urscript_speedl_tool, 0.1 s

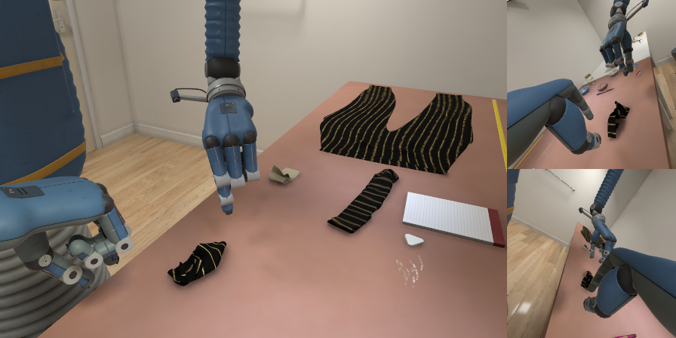R -249 404 451, 18 96 19, 66 -27 71, 7, tips 26 52 198, 29 98 200, 10 70 120, -18 65 106. L -56 411 659, 9 95 -32, -14 32 94, 24, tips 27 -40 198, 28 -110 200, 11 -70 120, -18 -65 106. Camera 521, 0 46 89, 100 0 0

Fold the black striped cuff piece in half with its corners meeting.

speedl(in_tool([-0.003, -0.002, 0.001, 0.00, 0.00, 0.00]), a=5) # right
rq_move(244) # right
set_thumb([0.000, 0.000, 0.000]) # right
set_index([0.000, 0.000, 0.000]) # right
set_middle([0.000, 0.000, 0.000]) # right
set_ring([0.000, 0.000, 0.000]) # right
speedl(in_tool([0.078, -0.013, 0.021, 0.26, -0.26, -0.54]), a=5) # left
rq_move(215) # left
set_thumb([0.000, 0.000, 0.000]) # left
set_index([0.000, 0.000, 0.000]) # left
set_middle([0.000, 0.000, 0.000]) # left
set_ring([0.000, 0.000, 0.000]) # left
